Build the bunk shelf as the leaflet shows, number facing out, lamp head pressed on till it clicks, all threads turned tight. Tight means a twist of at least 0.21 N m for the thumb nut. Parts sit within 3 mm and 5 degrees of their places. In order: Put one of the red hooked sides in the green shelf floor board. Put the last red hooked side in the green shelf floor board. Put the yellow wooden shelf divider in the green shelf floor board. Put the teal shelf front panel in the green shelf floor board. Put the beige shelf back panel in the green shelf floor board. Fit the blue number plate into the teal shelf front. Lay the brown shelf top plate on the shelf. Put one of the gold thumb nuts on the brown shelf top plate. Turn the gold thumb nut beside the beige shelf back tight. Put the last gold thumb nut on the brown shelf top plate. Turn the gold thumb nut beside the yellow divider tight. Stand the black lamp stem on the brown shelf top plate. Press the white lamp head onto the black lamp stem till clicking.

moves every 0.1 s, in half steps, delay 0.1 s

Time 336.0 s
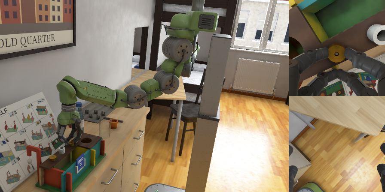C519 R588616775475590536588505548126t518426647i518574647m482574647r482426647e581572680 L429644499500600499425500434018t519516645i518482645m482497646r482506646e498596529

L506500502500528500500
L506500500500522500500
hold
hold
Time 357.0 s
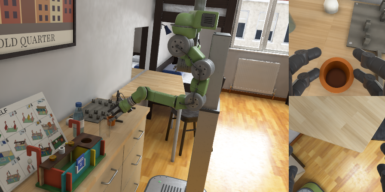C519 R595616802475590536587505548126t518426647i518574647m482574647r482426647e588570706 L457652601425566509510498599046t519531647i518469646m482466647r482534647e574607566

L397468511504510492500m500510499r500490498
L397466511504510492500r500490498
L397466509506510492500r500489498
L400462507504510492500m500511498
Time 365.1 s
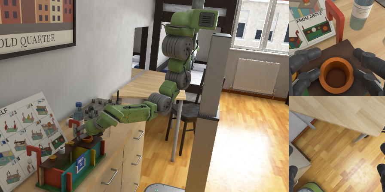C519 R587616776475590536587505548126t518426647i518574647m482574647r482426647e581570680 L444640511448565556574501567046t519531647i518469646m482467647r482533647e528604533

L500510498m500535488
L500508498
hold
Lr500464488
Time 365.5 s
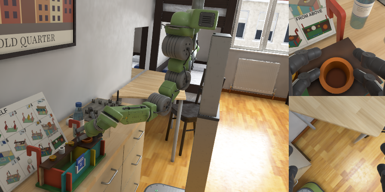C519 R587616776475590536587505548126t518426647i518574647m482574647r482426647e581570680 L444642511449565556574500567046t519531647i518469646m482468647r482533647e527605532

hold
Lm500536487
Lt500506500i500495500m500531489r500469490
Lt500511500i500489500m500525492r500475492
Lt500511500i500489500m500522493r500477493
Lm500520494r500479494
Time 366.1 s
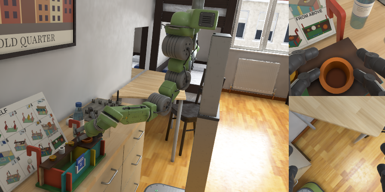C519 R587616776475590536587505548126t518426647i518574647m482574647r482426647e581570680 L444642511449565556574500567060t519539647i518462646m482467646r482533647e527605532

Lm500518494r500481494
Lm500517495r500483495
Lm500515496r500485496
Lm500514497r500487497
Lm500512497r500489497
Lm500510498r500490498
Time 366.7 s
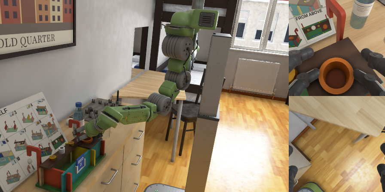C519 R587616776475590536587505548126t518426647i518574647m482574647r482426647e581570680 L444642511449565556574500567070t519543647i518457646m482467645r482533646e527605532

Lm500508499r500492499
Lm500507499r500494499
Lm500505500r500496499
Lm500503500r500497500
Lm500501500r500499500
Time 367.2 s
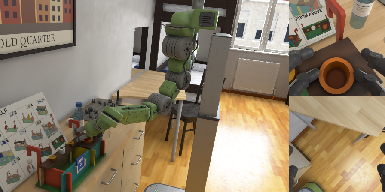C519 R587616776475590536587505548126t518426647i518574647m482574647r482426647e581570680 L444642511449565556574500567070t519543647i518457646m482466646r482534646e527605532

Lm500500501r500500501
Lm500498501r500502500
Lm500497501r500503500
Lm500495501r500504501
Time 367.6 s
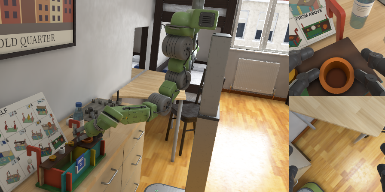C519 R587616776475590536587505548126t518426647i518574647m482574647r482426647e581570680 L444642511449565556574500567070t519543647i518457646m482465646r482536646e528605533

Lm500493501r500505501
Lm500492501r500505501
Lm500492500r500505500
L500496498m500493500r500506500
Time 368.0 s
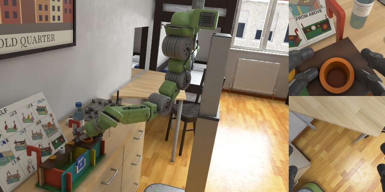C519 R587616776475590536587505548126t518426647i518574647m482574647r482426647e581570680 L444642511449565556574500567070t519543647i518457646m482460647r482540647e528605533

L500484498m500493500
L498472498m500497500r500502500
L500472500m500501500
L500478500r500499500
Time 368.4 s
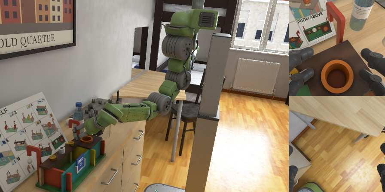C519 R587616776475590536587505548126t518426647i518574647m482574647r482426647e581570680 L444638511449565556574500567070t519543647i518457646m482455647r482544647e527603532

hold
L500496498
hold
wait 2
L498476506t500498500i500502500m500502500r500498500
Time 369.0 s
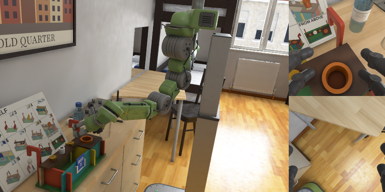C519 R587616776475590536587505548126t518426647i518574647m482574647r482426647e581570680 L444636511449565556574500567070t519543647i518457646m482456647r482543647e527603532

L491454520t500492500i500508500m500508500r500492500
L478450547502502502500t500488500i500512500m500512500r500488500
L464456574t500488500i500512500m500512500r500488500e497502522
L458462590502502500500t500499500i500502500m500502500r500498500e499504524
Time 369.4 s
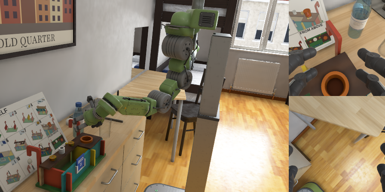C519 R587616776475590536587505548126t518426647i518574647m482574647r482426647e581570680 L441628518449565557574500567052t519534647i518466646m482465647r482535647e527601535

Re500500500 L455464594502504500500t500488497i500518496m500518496r500482496e495504522
L455464592502504502500t500497500i500502500m500503500r500497500
L455466592t500492498i500511498m500512497r500488497
L457468594502502502500t500502501i500496502m500497501r500503501
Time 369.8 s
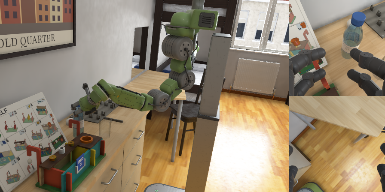C519 R587616776475590536587505548126t518426647i518574647m482574647r482426647e581570680 L431620538450564558576500565034t519526646i518476645m482475646r482524646e525602540

L463470596504504502500r500503501
L469472599
L473474601502502502500
L479476603502502502500
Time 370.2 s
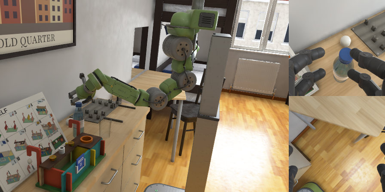C519 R587616776475590536587505548126t518426647i518574647m482574647r482426647e581570680 L424615557451563560577500564037t519527646i518474647m482474646r482526646e523601543

L485478603502504502500
L493482604502504502500
L499486606
L505490606502502502500
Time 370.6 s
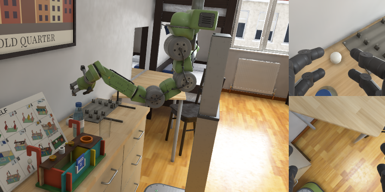C519 R587616776475590536587505548126t518426647i518574647m482574647r482426647e581570680 L420610582452563561578500562038t519527646i518473647m482474646r482527646e521600549

L509492607504502502500
L515496607504504502500
L521498603
L527500601502504502500
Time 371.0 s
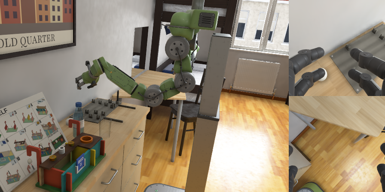C519 R587617776475590536587505548126t518426647i518574647m482574647r482426647e581570680 L422609606452561563580500561038t519527646i518473647m482474646r482527646e522601554

Re500498500 L531502602e505510524
L535506600502502502500
L541510598502504502500
L547514594
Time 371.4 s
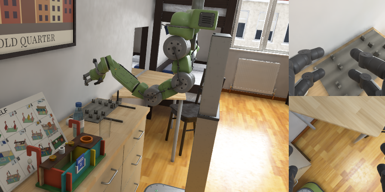C519 R587617776475590536587505548126t518426647i518574647m482574647r482426647e581570680 L429610628453560564581501559038t519527646i518473647m482473646r482527646e523602559

L554516593502504500500
L560518589504504500500
L562520585
L566524579502502502500
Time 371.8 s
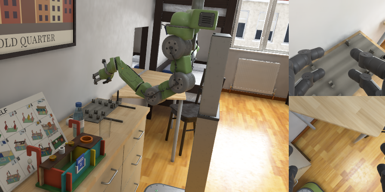C519 R587616776475590536587505548126t518426647i518574647m482574647r482426647e581570680 L439613646454560566582500557038t519527646i518473647m482473646r482527646e525603562

L572528576502504502500
L574530574
L575530572502504500500
L570534574502504500500
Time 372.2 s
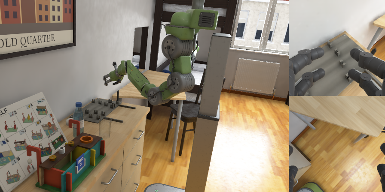C519 R587616776475590536587505548126t518426647i518574647m482574647r482426647e581570680 L455620666454559567583501556038t519527646i518473647m482473646r482527646e530605566

L562540577504504500500
L548550578
L530558580502504502500
L508564576
